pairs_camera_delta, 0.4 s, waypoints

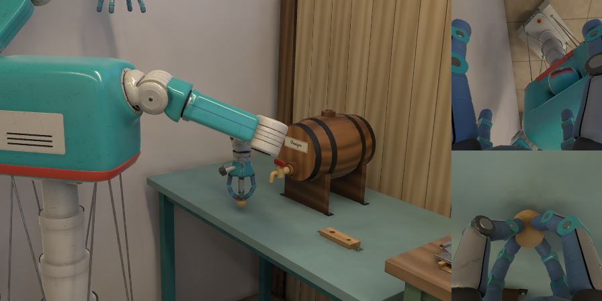R 50 148 1857, -1 95 30, -1 -30 95, 19, tips 0 -12 121, 15 0 122, 0 20 122, -16 0 122. L -328 -443 1771, -1 96 27, 97 7 -21, 126, tips 0 73 123, 73 0 123, 0 -73 123, -73 0 123. Base. Camera 705, 1 -96 -28

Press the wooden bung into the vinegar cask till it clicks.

R: position x=+19 y=-23 z=-23 rotation rx=+0.0 ry=-2.3 rz=-0.7 grip=-15 thumb thumb_x=+0 thumb_y=+30 thumb_z=-27 index index_x=-44 index_y=+0 index_z=-46 middle middle_x=+0 middle_y=-45 middle_z=-45 ring ring_x=+43 ring_y=+0 ring_z=-45 | L: position x=+0 y=+0 z=+0 | base forward=+0 left=+0 turn_left=+0.0
